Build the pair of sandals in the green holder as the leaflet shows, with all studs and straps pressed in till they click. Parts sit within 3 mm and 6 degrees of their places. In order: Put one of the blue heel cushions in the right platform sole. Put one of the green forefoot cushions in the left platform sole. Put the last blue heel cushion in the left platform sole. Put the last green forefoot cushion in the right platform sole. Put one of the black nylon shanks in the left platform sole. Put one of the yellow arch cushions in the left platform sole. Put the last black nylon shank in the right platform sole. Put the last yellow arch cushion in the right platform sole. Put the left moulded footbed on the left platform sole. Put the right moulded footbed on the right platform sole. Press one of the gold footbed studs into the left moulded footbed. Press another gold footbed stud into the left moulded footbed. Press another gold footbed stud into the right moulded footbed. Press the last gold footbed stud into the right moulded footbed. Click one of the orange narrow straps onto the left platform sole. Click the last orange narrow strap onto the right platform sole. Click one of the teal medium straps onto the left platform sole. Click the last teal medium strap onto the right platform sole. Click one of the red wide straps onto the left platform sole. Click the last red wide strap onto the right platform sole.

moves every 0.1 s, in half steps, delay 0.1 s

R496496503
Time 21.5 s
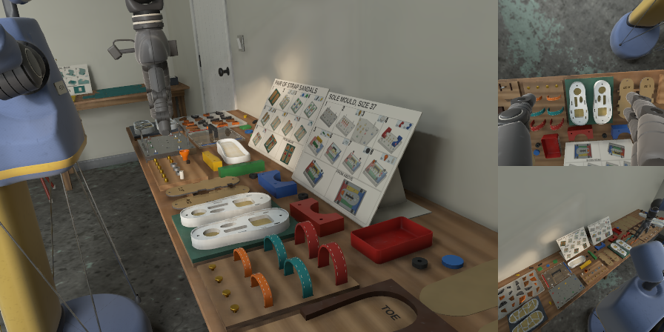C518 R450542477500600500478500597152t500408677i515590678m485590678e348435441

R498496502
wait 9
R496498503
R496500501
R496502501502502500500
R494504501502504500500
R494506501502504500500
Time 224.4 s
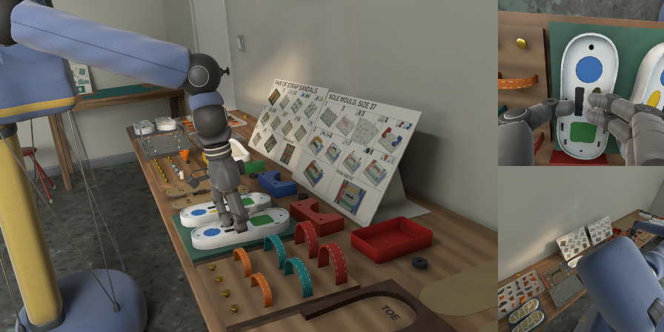C518 R482611481511599504466501594017t500479659i515519660m485519661e371483487

R496456503
R499446504t500493500m500508500
R499438504e500500500
R498436502e502502500
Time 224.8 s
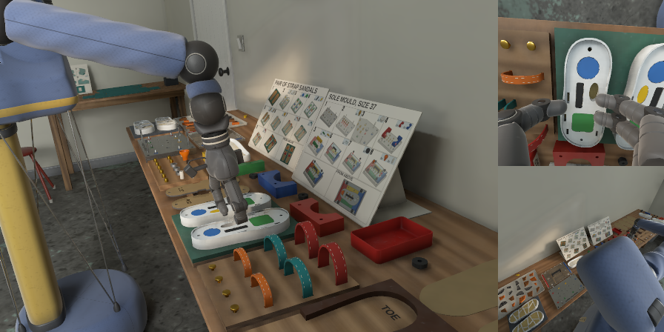C518 R482603481512599504466501594043t500466659i515532660m485532660e368482486

R498446500e506498501
R496462501e508500501
R498476502
hold
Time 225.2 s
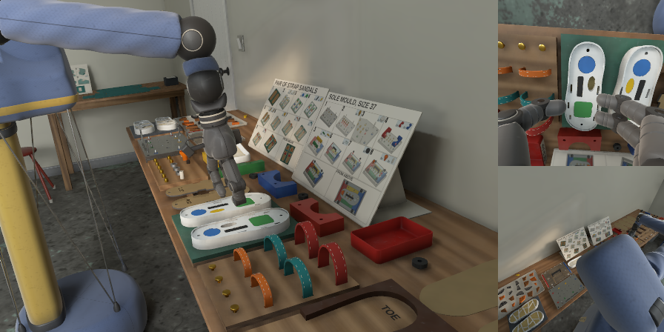C518 R482593481512599504466501594045t500466659i515533660m485533660e365482485

hold
hold
hold
hold
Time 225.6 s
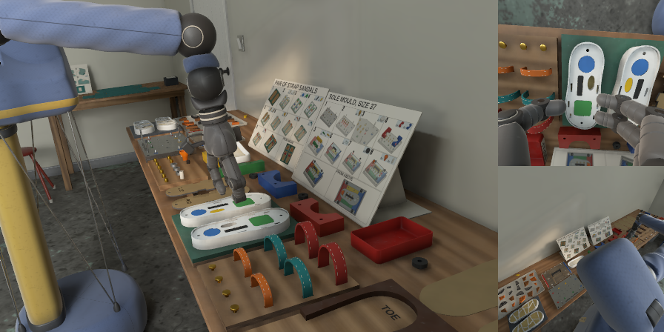C518 R482592481512599504466501594045t500466659i515533660m485533660e365482485

B501503502
B503514507
B506528513
B509541519
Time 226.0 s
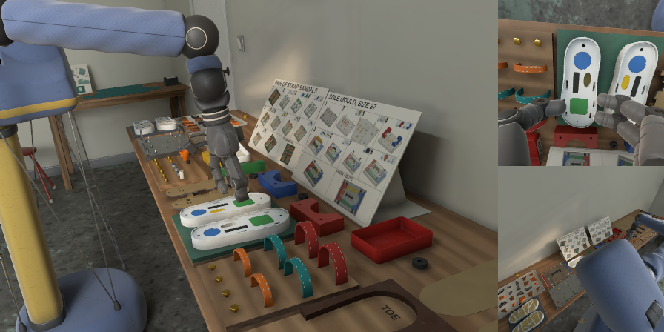C518 R483593486511599504464500593045t500466659i515533660m485533660e366482489

B511551524
R499494506 B512556527
B513557528
B512554527
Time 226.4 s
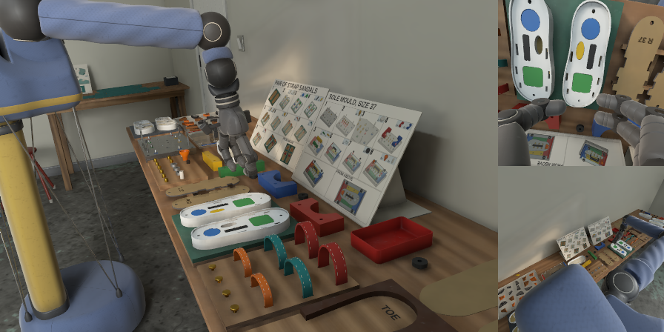C518 R488591524511599504458501591045t500466659i515533660m485533660e371482514

B510547523
B508535517
B505521510
hold
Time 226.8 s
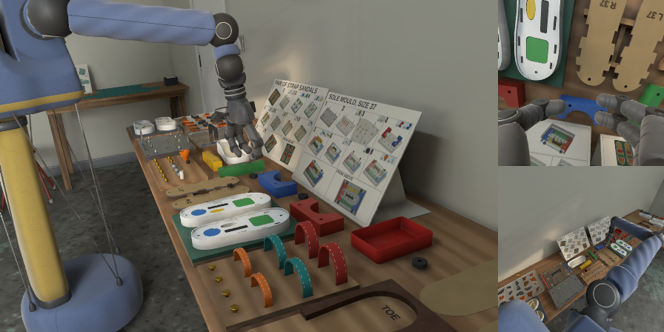C518 R491591554511599505452501588045t500466659i515533660m485533660e375482540

hold
hold
hold
hold
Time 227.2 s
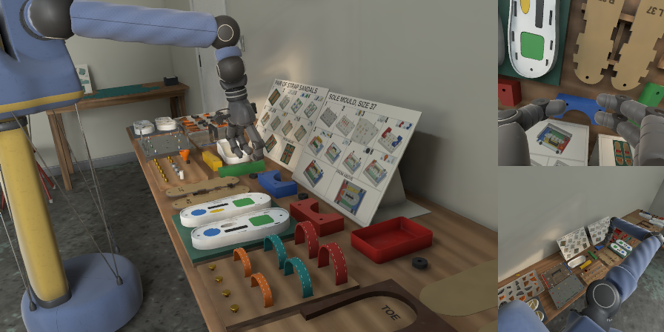C518 R491593554511599506452500588045t500466659i515533660m485533660e376482542

hold
hold
hold
R496498521
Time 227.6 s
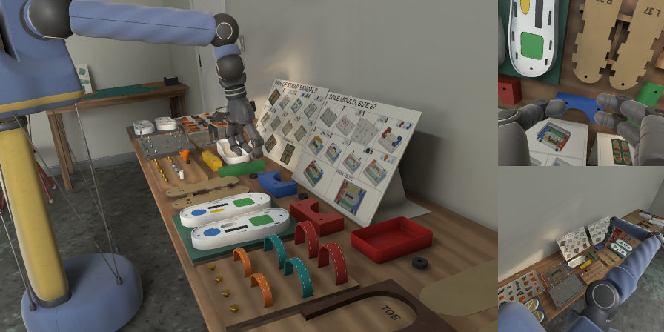C518 R491592555511599505452501588045t500466659i515533660m485533660e375482542

R495496550
R494494578
R494494597
R493496607e527506513
